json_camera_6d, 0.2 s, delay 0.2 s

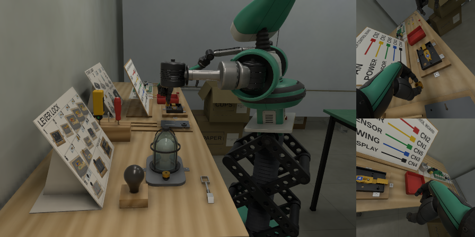R 88 -226 1793, -4 95 31, -90 -17 40, 34, tips 15 13 125, 15 80 126, 6 44 74, -10 40 66, -21 39 59. L -57 -96 1500, -3 96 29, 25 29 -92, 4, tips 15 -34 124, 15 -61 125, 6 -45 62, -10 -43 56, -22 -41 51. Base. Camera 488, 4 -95 -31
{"right": {"position": [0.088, -0.226, 1.793], "rotation": [-0.434, 0.266, -0.861, -0.900, -0.174, 0.400], "gripper": 0.034, "thumb": [0.015, 0.013, 0.125], "index": [0.015, 0.080, 0.126], "middle": [0.006, 0.044, 0.074], "ring": [-0.010, 0.040, 0.066], "little": [-0.021, 0.039, 0.059]}, "left": {"position": [-0.057, -0.096, 1.500], "rotation": [0.967, -0.047, 0.251, 0.254, 0.292, -0.922], "gripper": 0.004, "thumb": [0.015, -0.034, 0.124], "index": [0.015, -0.061, 0.125], "middle": [0.006, -0.045, 0.062], "ring": [-0.010, -0.043, 0.056], "little": [-0.022, -0.041, 0.051]}, "base": [0.000, 0.000, 0.000]}

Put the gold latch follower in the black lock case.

{"right": {"position": [0.088, -0.227, 1.793], "rotation": [-0.433, 0.265, -0.861, -0.900, -0.174, 0.399], "gripper": 0.034, "thumb": [0.015, 0.013, 0.125], "index": [0.016, 0.081, 0.126], "middle": [0.006, 0.044, 0.074], "ring": [-0.010, 0.040, 0.065], "little": [-0.021, 0.039, 0.059]}, "left": {"position": [-0.048, -0.095, 1.590], "rotation": [0.990, -0.008, 0.141, 0.137, 0.300, -0.944], "gripper": 0.000, "thumb": [0.016, -0.042, 0.122], "index": [0.016, -0.055, 0.123], "middle": [0.006, -0.045, 0.062], "ring": [-0.010, -0.043, 0.056], "little": [-0.021, -0.041, 0.051]}, "base": [0.000, 0.000, 0.000]}
